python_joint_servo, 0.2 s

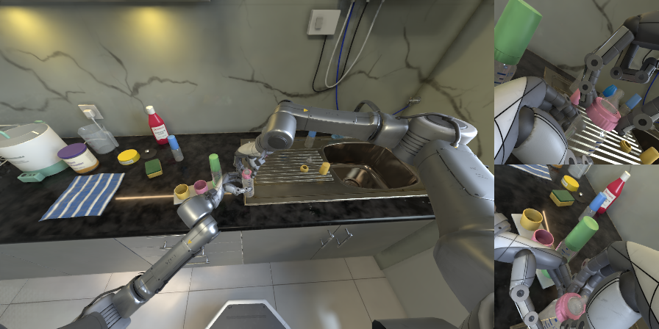R joints 75 48 -69 106 -108 58 -155, 553 -13 1014, -3 -4 -100, 64 77 -5, 30, tips 15 27 134, 26 73 135, 7 72 135, -11 47 60. L joints 8 22 -41 120 2 -36 99, 550 -15 955, 19 -93 -31, -98 -20 0, 33, tips 15 -26 133, 25 -75 135, 7 -77 135, -11 -75 131. Torso joints 765. Camera 137 -2 1467, 71 -2 -70, -3 -100 0
right.servo_j([1.306, 0.839, -1.199, 1.845, -1.888, 1.020, -2.698])
right.gripper.move(0.030)
right.move_thumb(0.015, 0.027, 0.134)
right.move_index(0.026, 0.073, 0.135)
right.move_middle(0.007, 0.072, 0.135)
right.move_ring(-0.011, 0.047, 0.060)
left.servo_j([0.144, 0.383, -0.724, 2.103, 0.042, -0.637, 1.729])
left.gripper.move(0.033)
left.move_thumb(0.015, -0.026, 0.133)
left.move_index(0.025, -0.075, 0.135)
left.move_middle(0.007, -0.077, 0.135)
left.move_ring(-0.011, -0.075, 0.131)
torso.move(0.765)

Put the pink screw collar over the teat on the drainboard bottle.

right.servo_j([1.310, 0.822, -1.184, 1.895, -2.015, 1.110, -2.452])
right.gripper.move(0.015)
right.move_thumb(0.018, 0.069, 0.116)
right.move_index(0.023, 0.052, 0.128)
right.move_middle(0.005, 0.052, 0.126)
left.servo_j([0.146, 0.385, -0.724, 2.107, 0.043, -0.643, 1.731])
left.gripper.move(0.018)
left.move_thumb(0.015, -0.066, 0.117)
left.move_index(0.023, -0.050, 0.127)
left.move_middle(0.007, -0.066, 0.131)
left.move_ring(-0.011, -0.069, 0.130)
